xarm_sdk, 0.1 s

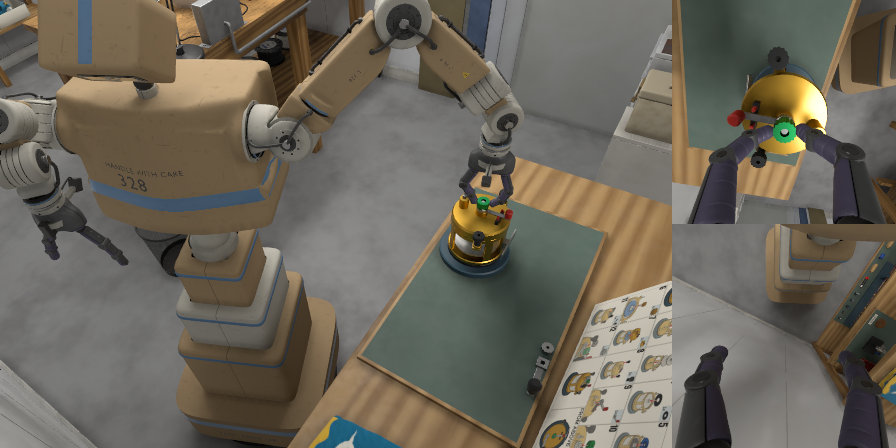R 265 -101 286, 0 0 -100, 0 100 0, 126, tips 0 -74 146, 0 74 147. L -42 672 195, 0 0 -100, -16 -99 0, 23, tips 0 21 146, 0 -19 146. Base. Camera 773 534 999, -66 -17 -74, -16 98 -8
right.set_servo_cartesian([264.8, -101.2, 285.7, -179.9, -0.1, 180.0])
right.set_gripper_position(850)
right.move_thumb(0.0, -74.4, 146.1)
right.move_index(0.0, 73.6, 146.7)
left.set_servo_cartesian([-41.9, 671.7, 195.4, 179.9, 0.1, -9.3])
left.set_gripper_position(155)
left.move_thumb(0.0, 20.8, 145.6)
left.move_index(0.0, -18.8, 145.7)
base.move(0.0, 0.0, 0.0)

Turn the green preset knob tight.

right.set_servo_cartesian([264.9, -101.3, 285.8, -179.9, -0.1, 180.0])
left.set_servo_cartesian([-41.8, 672.5, 195.9, 179.8, 0.1, -37.8])
left.set_gripper_position(54)
left.move_thumb(0.0, 12.1, 142.7)
left.move_index(0.0, -8.0, 141.9)
base.move(-0.1, -0.1, 0.0)
